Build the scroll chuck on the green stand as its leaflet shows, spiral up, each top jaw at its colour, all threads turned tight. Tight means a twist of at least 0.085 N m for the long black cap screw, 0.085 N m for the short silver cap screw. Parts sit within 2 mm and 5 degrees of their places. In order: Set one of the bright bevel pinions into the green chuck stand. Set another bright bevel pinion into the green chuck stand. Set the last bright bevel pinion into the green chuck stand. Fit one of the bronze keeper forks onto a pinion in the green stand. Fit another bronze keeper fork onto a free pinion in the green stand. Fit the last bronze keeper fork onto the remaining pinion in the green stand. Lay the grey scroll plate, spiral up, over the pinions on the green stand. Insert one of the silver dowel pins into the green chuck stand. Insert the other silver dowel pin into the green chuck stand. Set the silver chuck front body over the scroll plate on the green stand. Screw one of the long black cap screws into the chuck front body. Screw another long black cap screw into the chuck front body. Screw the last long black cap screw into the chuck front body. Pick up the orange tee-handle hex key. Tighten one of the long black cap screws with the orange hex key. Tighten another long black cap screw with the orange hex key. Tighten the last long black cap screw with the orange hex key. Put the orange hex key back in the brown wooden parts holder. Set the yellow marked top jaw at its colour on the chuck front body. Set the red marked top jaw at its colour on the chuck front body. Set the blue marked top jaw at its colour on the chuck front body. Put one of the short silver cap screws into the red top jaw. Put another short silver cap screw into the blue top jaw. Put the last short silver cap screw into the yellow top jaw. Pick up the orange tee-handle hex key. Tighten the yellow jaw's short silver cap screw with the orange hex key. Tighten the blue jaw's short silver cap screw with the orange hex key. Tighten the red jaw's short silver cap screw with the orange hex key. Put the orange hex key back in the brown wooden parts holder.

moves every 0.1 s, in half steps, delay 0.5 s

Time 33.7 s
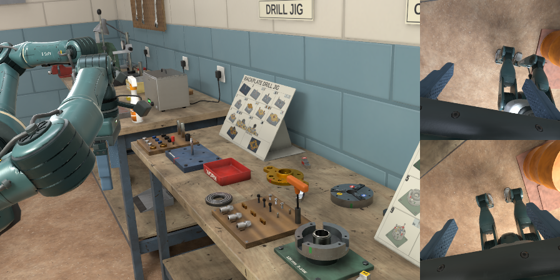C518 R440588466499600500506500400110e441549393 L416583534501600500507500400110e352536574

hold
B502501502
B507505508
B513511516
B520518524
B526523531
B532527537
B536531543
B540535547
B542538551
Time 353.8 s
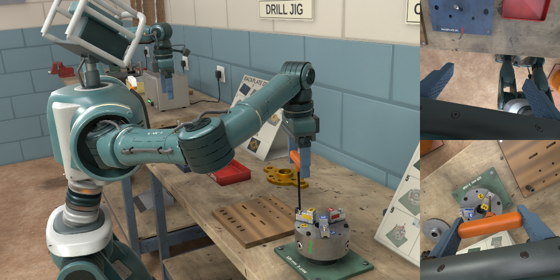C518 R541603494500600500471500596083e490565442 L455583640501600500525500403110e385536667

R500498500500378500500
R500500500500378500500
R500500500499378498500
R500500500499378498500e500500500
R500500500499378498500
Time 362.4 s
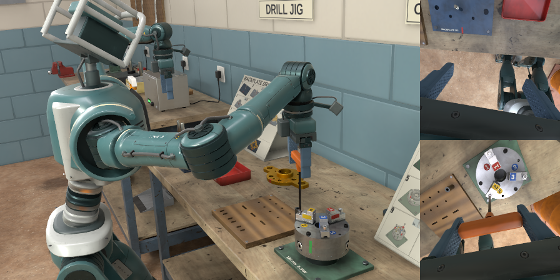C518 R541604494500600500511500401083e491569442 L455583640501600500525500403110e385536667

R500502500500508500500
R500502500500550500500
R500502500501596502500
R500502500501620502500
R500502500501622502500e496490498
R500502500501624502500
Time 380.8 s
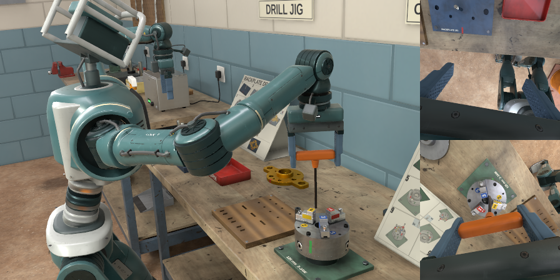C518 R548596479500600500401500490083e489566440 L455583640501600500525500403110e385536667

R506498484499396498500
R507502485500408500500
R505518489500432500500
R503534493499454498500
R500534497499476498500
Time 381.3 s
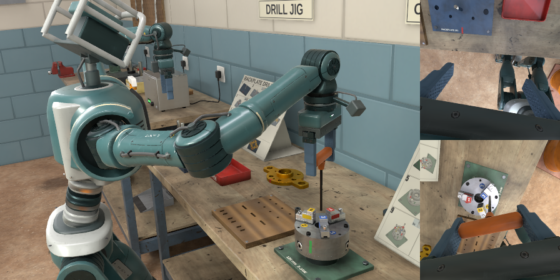C518 R550595475500600500455500411083e489566440 L455583640501600500525500403110e385536667

R500524500
R501512502
hold
hold
hold
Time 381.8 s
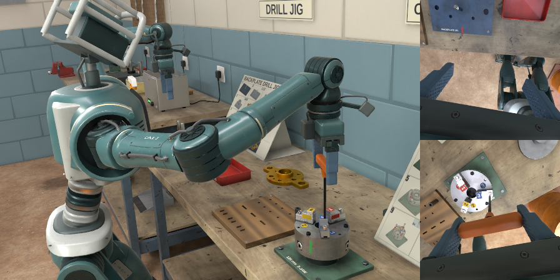C518 R551600472500600500509500400083e488568439 L455583640501600500525500403110e385536667

R500504500
R500508500
R500512497
R500512497
R500508500
hold
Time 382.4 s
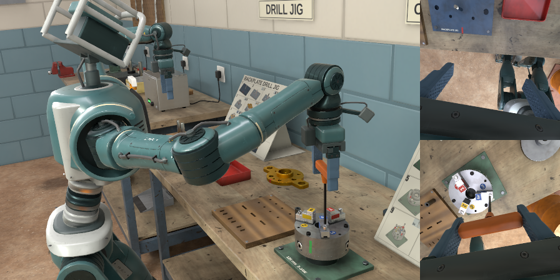C518 R551602472500600500509500400083e487569438 L455583640501600500525500403110e385536667

hold
R500502500500546500500
R500502500501594502500
R500502500503618500500e500494500
R500502500503620500500
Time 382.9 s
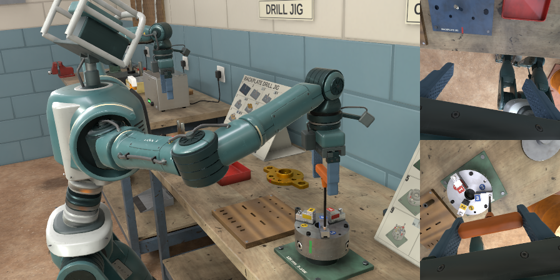C518 R551604472500600500509500400083e487570438 L455583640501600500525500403110e385536667

R500502500503620500500
R502502499501620502500
R502502499501622502500
R500502500500622500500
R500500500500620500500
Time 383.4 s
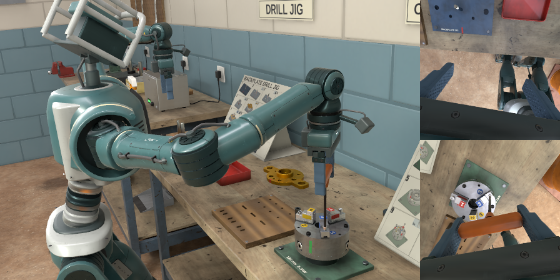C518 R551604472500600500439500421083e487569438 L455583640501600500525500403110e385536667

R500500500500620500500e496494498
R502500499500620500500
R500500500500620500500
R502500499500622500500
R502500499500620500500
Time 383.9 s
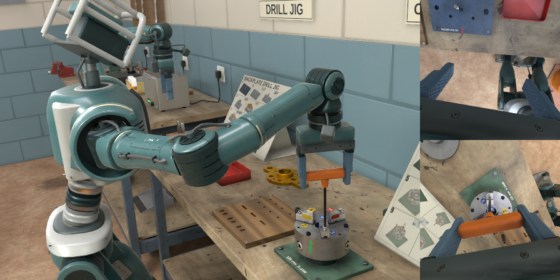C518 R551604472500600500401500516083e487570438 L455583640501600500525500403110e385536667

R502500499500622500500
R500500500500620500500e496494498
R500500500500620500500
R499500498500620500500
R500500500500620500500
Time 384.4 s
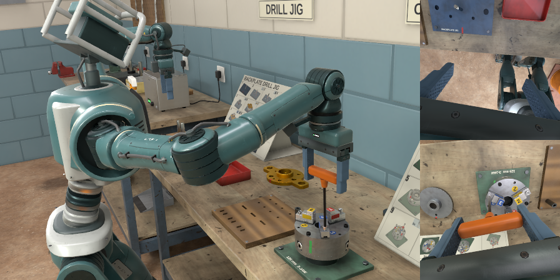C518 R551604472500600500468499595083e487569438 L455583640501600500525500403110e385536667

R500500500500620500500
R500500500501620502500
R502500499501622502500
R500500500501620502500e501494502
R500500500500620500500
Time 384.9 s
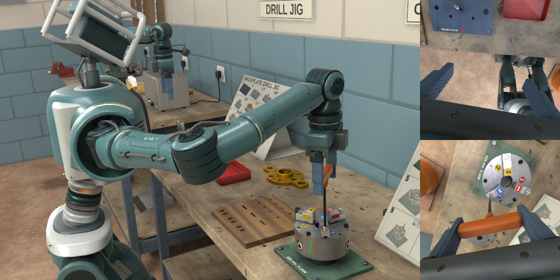C518 R551604472500600500568500573083e487569438 L455583640501600500525500403110e385536667

R500500500500620500500
R500500500501612502500
R500498500501564502500
R500494500500514500500
R500492500500494500500
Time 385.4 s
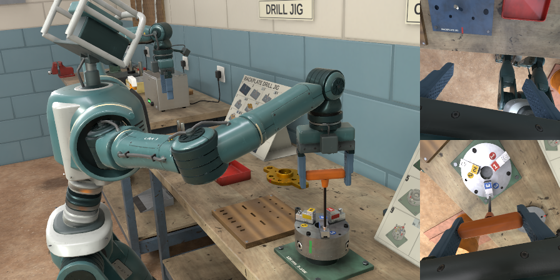C518 R551605472500600500597500475083e487568438 L455583640501600500525500403110e385536667

R500490500500488500500
R500494500500450500500
R500498500499408498500e496496498
R499500498499384498500
R499500498499378498500
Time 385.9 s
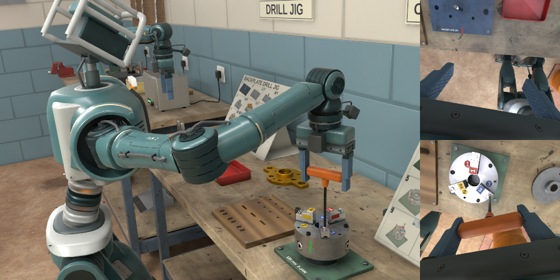C518 R551604472500600500575500434083e487568438 L455583640501600500525500403110e385536667

R500500500499378498500
R500500500499378498500
R500500500497378500500
R500500500497378500500e500498500
R500500500498378501500
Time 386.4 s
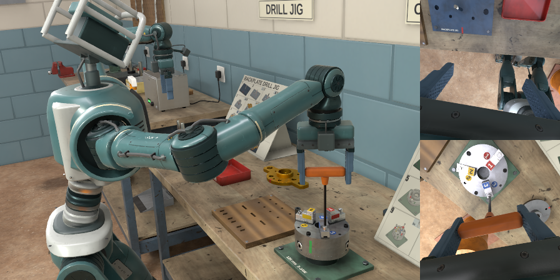C518 R551603472500600500600500504083e487568438 L455583640501600500525500403110e385536667

R498500501500380500500
R498500501499378498500
R500500500499378498500
R500498500499378498500e500496500
R500500500500378500500
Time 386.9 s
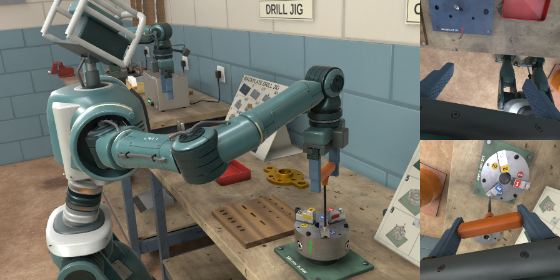C518 R551603472500600500542500591083e487568438 L455583640501600500525500403110e385536667

R500500500499378498500
R500500500497378500500
R500498500497378500500
R500500500498378501500
R500500500500378500500e501494502
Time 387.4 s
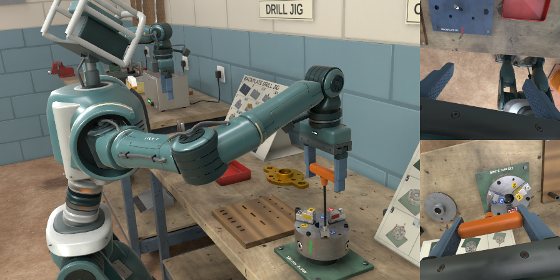C518 R551603472500600500439500580083e487569438 L455583640501600500525500403110e385536667

R500500500499378498500
R500498500499380498500
R500500500499378498500
R500500500498378501500
R500500500498386501500
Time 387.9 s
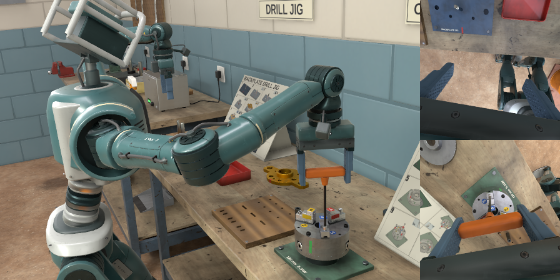C518 R551603472500600500402500483083e487569438 L455583640501600500525500403110e385536667

R500500500500426500500
hold
hold
R500500500500500500500
hold
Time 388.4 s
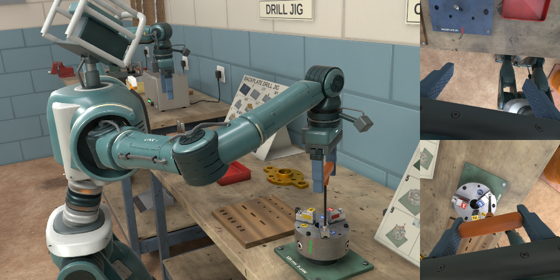C518 R551603472500600500468500405083e488570438 L455583640501600500525500403110e385536667

hold
hold
R502502499
R503506500500498500500
R501510502
hold
R500504500
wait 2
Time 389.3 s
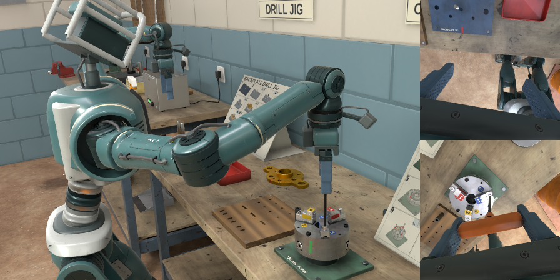C518 R551604472500600500481500402083e488570438 L455583640501600500525500403110e385536667

R500502500500550500500
R500502500500600500500e500494500
R500502500500622500500
R502502499503624500500
R502502499503624500500
R502502499500624500500
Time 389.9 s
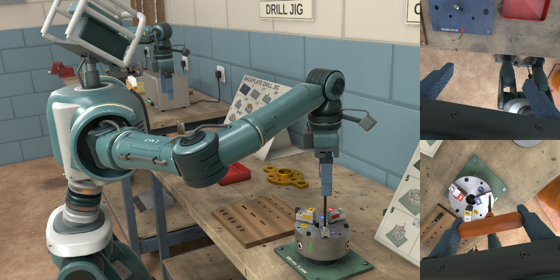C518 R551605472500600500469500405083e487570438 L455583640501600500525500403110e385536667

R501502502500624500500e496492498
R502500499500624500500
R502500499502624499500
R502500499500624500500
R502500499500624500500
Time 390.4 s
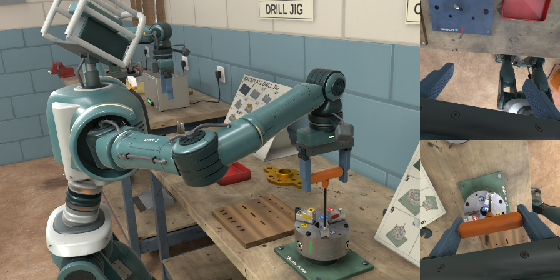C518 R551605472499600500401499484083e487570438 L455583640501600500525500403110e385536667

R502500499500624500500
R502500499500624500500
R500500500500624500500
R500500500500624500500e496494498
R500500500500624500500
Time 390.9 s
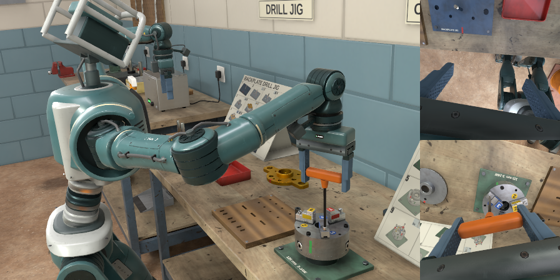C518 R551605472499600501442499581083e487569438 L455583640501600500525500403110e385536667

R502500499500624500500
R502500499498624501500
R502500499498624501500
R500500500500624500500
R500500500500624500500e496494498
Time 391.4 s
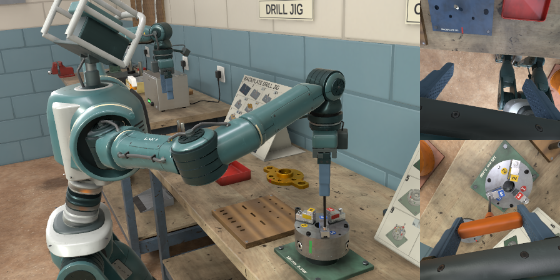C518 R551605472500600501547499588083e487569438 L455583640501600500525500403110e385536667

R500500500501624502500
R502500499501624502500
R500500500500614500500
R500498500500568500500
R500494500500516500500
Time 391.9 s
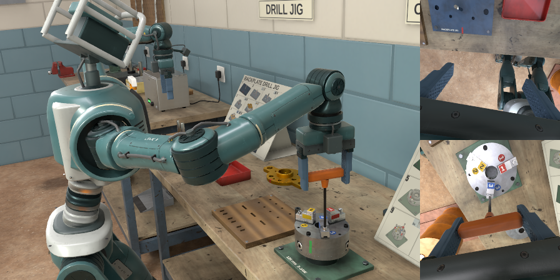C518 R551605472500600500600500497083e487569438 L455583640501600500525500403110e385536667

R500492500500494500500
R500490500499486498500
R500494500499450498500
R500498500500408500500
R500500500500384500500
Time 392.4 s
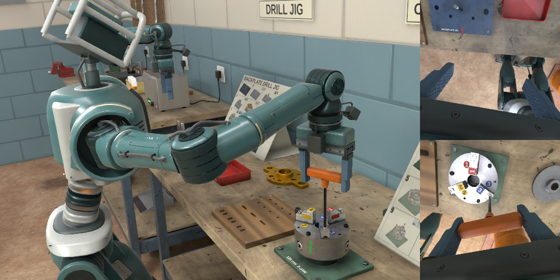C518 R551604472500600500573501432083e487568438 L455583640501600500525500403110e385536667

R500500500499380498500e500496500
R500500500499378498500
R500500500499378498500
R500500500499378498500
R500500500499378498500
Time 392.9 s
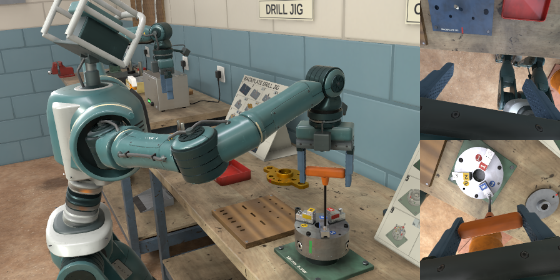C518 R551603472500600501598500481083e487568438 L455583640501600500525500403110e385536667

R499500498497378500500
R500500500497378500500e501494502
R500500500499378498500
R500498500500378500500
R500500500500378500500
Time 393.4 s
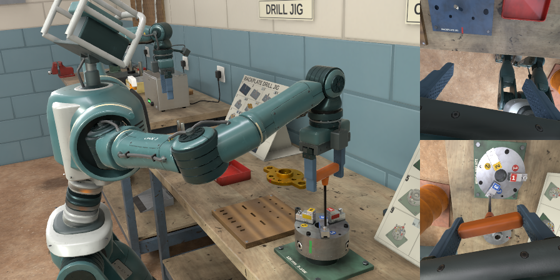C518 R551603472500600501562499578083e487569438 L455583640501600500525500403110e385536667

R500500500499376498500
R500500500499378498500
R500498500499378498500
R500500500500378500500e501494502
R500500500499378498500
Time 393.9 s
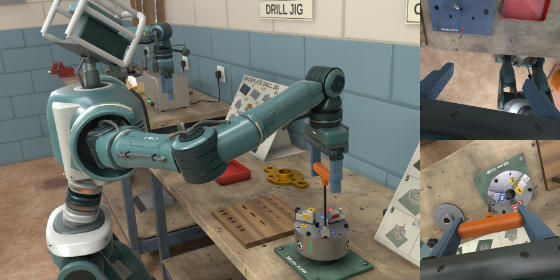C518 R551603472500600500460499591083e487569438 L455583640501600500525500403110e385536667

R500500500499378498500
R500500500499378498500
R500500500498378501500
R500498500499378498500
R498500501499378498500
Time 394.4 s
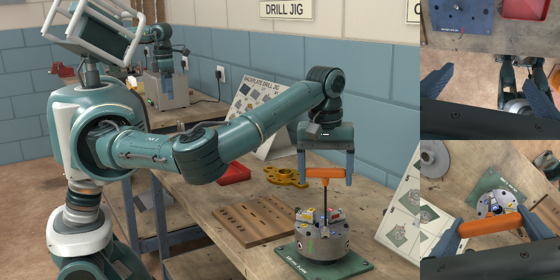C518 R551603472500600501400500506083e487569438 L455583640501600500525500403110e385536667

R500500500499386498500
R500500500498426501500e497494500
hold
R500498500500496500500
hold
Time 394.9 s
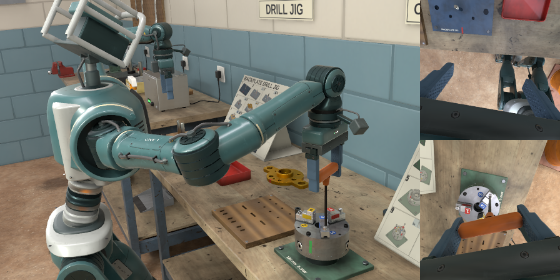C518 R551603472500600501449501414083e487570438 L455583640501600500525500403110e385536667

R500500500
R500502500500500500500
R501504502
R501506502
R500510500
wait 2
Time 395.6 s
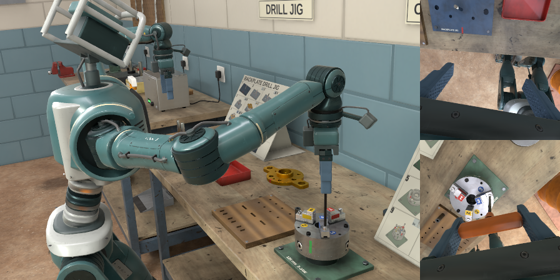C518 R551603472500600500479500402083e487569438 L455583640501600500525500403110e385536667

hold
R500502500
R500496500
R500494500
hold
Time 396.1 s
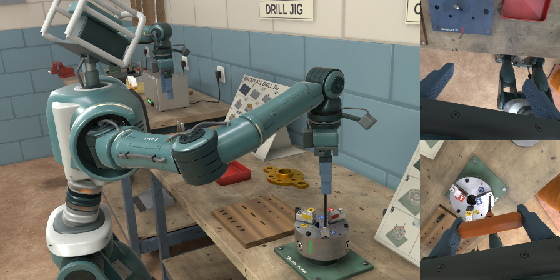C518 R551604472500600500479500402083e487569438 L455583640501600500525500403110e385536667

R500498500
hold
R500500500500498500500
hold
hold
R499502498
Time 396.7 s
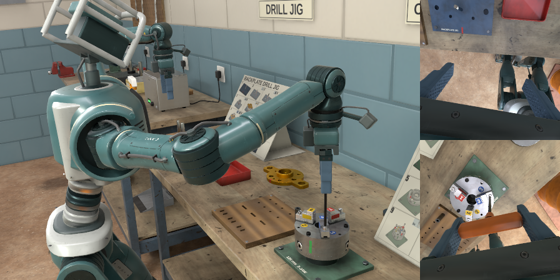C518 R551603472500600500479500402083e488569439 L455583640501600500525500403110e385536667

R499506498
R500510500
R500508500
hold
R500502500
hold
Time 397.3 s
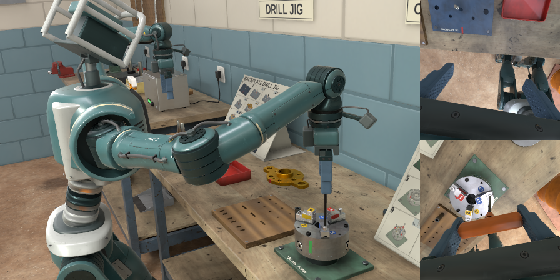C518 R551604472500600500480500402083e487569438 L455583640501600500525500403110e385536667

hold
R502502499500550500500
R502502499500598500500
R502502499500622500500
R500500500500624500500
R502500499500624500500
R502500499500624500500e496494498
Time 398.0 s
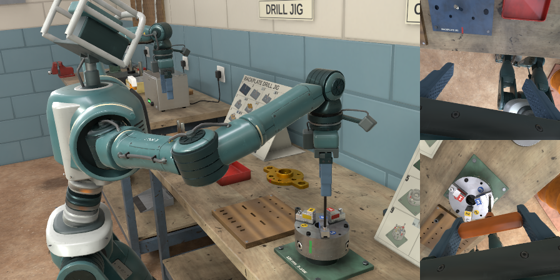C518 R551605472500600500477500403083e487570438 L455583640501600500525500403110e385536667

R502500499500624500500
R500500500500624500500
R500500500500624500500
R502500499500624500500
R502500499500624500500
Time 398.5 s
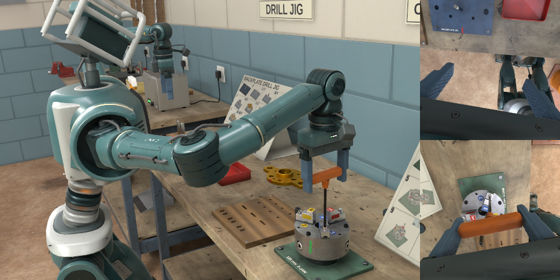C518 R551605472499600500403499474083e488570438 L455583640501600500525500403110e385536667

R502500499500624500500
R500500500499624498500e495496496
R500500500499624498500
R502500499500624500500
R502500499501624502500
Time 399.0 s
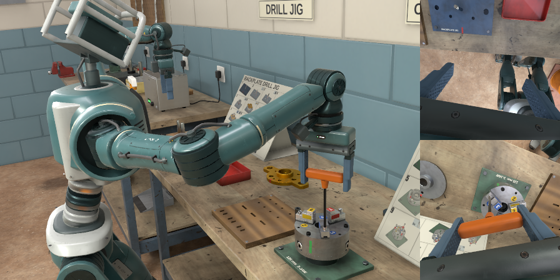C518 R551605472499600501434499575083e487570438 L455583640501600500525500403110e385536667

R502500499498624501500
R500500500498624501500e497492500
R500500500498624501500
R502500499500624500500
R502500499500624500500
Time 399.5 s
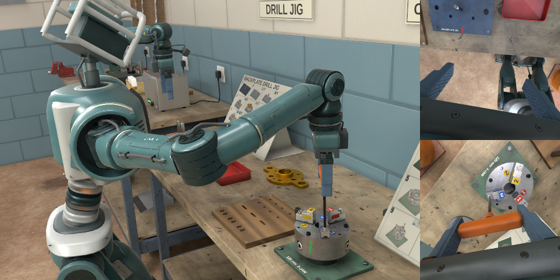C518 R551605472499600501538499593083e487569438 L455583640501600500525500403110e385536667

R502500499500624500500
R500500500500624500500
R500500500500614500500
R500498500500566500500
R502494499500514500500
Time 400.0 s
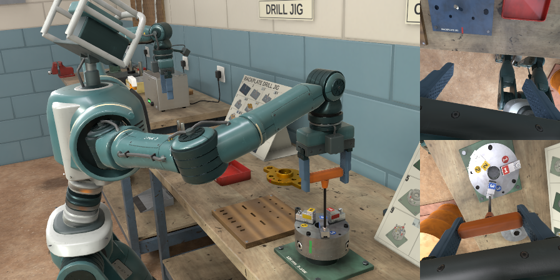C518 R551605472499600501600500508083e487569438 L455583640501600500525500403110e385536667

R502492499
R500490500499488498500
R500494500499450498500e497490500
R500498500500406500500
R500500500500384500500
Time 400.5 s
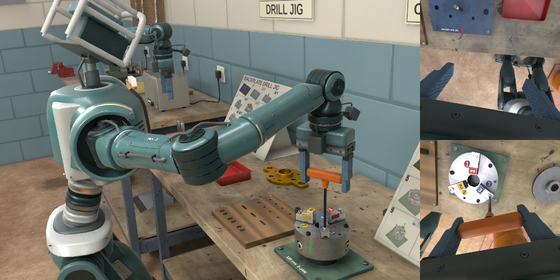C518 R551605472499600500572501431083e487569438 L455583640501600500525500403110e385536667

R498500501499378498500
R500500500499378498500
R499500498499378498500
R500500500499380498500
R500500500499380498500e500496500
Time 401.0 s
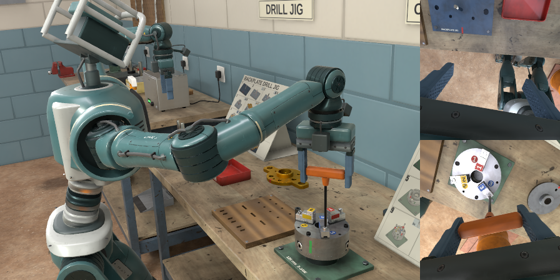C518 R551603472500600500596500471083e487568438 L455583640501600500525500403110e385536667

R500500500497378500500
R500498500499378498500
R500500500500378500500
R500500500500378500500
R500500500499378498500
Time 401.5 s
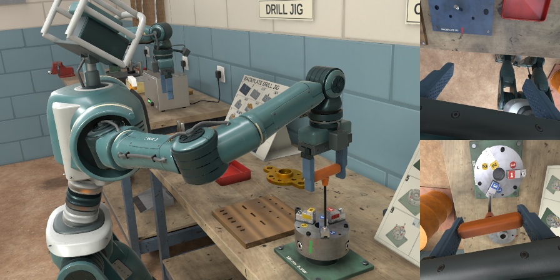C518 R551603472500600500570500571083e487569438 L455583640501600500525500403110e385536667

R500498500499378498500
R500500500499378498500e500496500
R500500500499378498500
R500500500499378498500
R500500500500378500500
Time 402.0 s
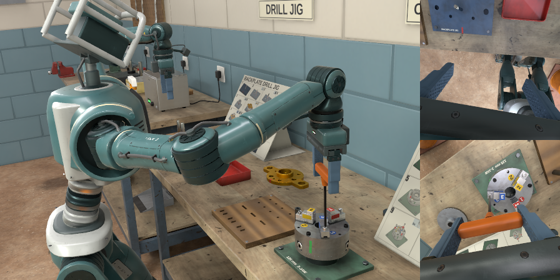C518 R551603472500600501469499595083e487569438 L455583640501600500525500403110e385536667

R500500500498378501500
R500500500499378498500
R500500500499378498500e496496498
R500498500499378498500
R500498500500378500500
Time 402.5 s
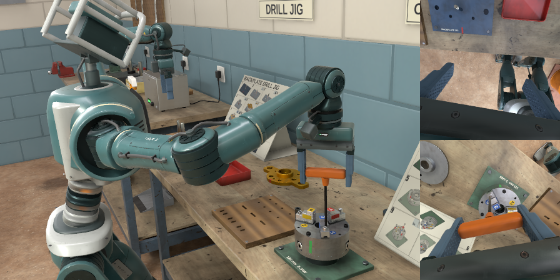C518 R551603472500600500401500517083e487569438 L455583640501600500525500403110e385536667

R500500500500386500500
R500500500500426500500
hold
R500500500499494498500
R500500500
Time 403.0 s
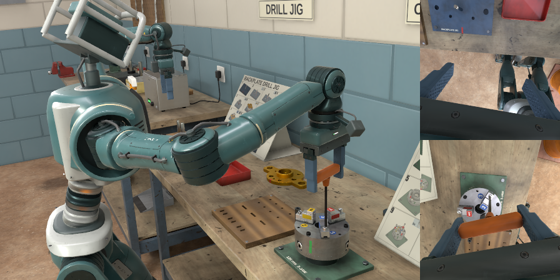C518 R551603472500600500439500420083e487569438 L455583640501600500525500403110e385536667

R500500500500500500500
hold
hold
R498500501
R498502501
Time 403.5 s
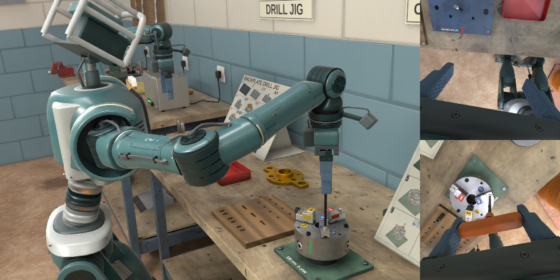C518 R551603472500600500480500402083e488570438 L455583640501600500525500403110e385536667

R498508501
R500510500
R499508498
hold
hold
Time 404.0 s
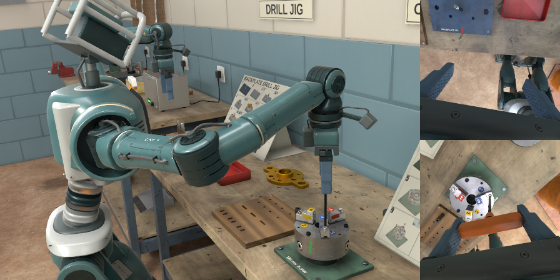C518 R551604472500600500479500402083e488570438 L455583640501600500525500403110e385536667

hold
hold
R500500500500550500500
R500500500501598502500
R500500500501622502500e501492502
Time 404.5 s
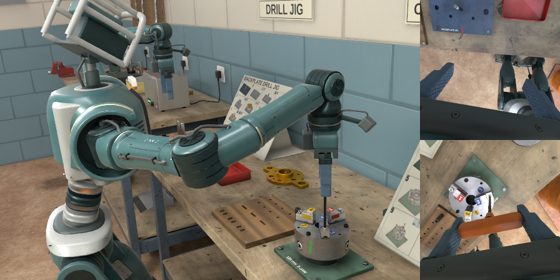C518 R551605472500600500479500402083e487570438 L455583640501600500525500403110e385536667

R500500500501622502500
R500500500501624502500
R500500500501624502500
R500500500500624500500
R500500500500622500500
R500500500500622500500
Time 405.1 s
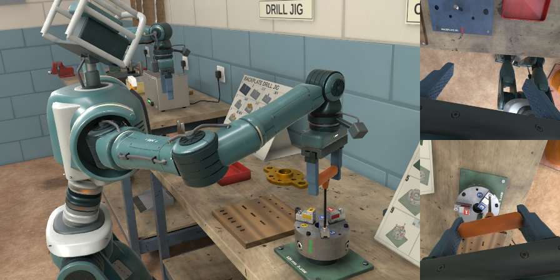C518 R551605472500600500417500444083e487569438 L455583640501600500525500403110e385536667

R502500499501624502500e500496500
R502500499500624500500
R500500500500624500500
R500500500500622500500
R502500499500624500500e501494502
